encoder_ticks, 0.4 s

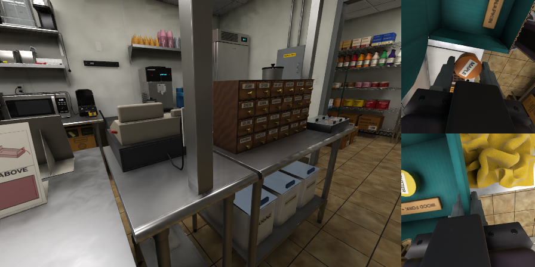R joints 22 -5 79 86 28 10 -49, 361 -291 121, 20 1 -98, 0 -100 -1, 13. L joints -32 27 26 95 -2 32 -56, 395 -18 193, 1 2 -100, -100 0 -1, 50. Torso joints 812. Base. Camera 1579 1060 382, -79 54 -28, 57 82 -3
2298,1995,2948,3021,2362,2165,1494,13,1680,2350,2340,3133,2025,2416,1411,50,812,0,0,2048

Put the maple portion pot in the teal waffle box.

2301,1987,2957,3016,2371,2172,1484,7,1581,2496,2270,2948,2036,2523,1499,48,812,0,0,2048
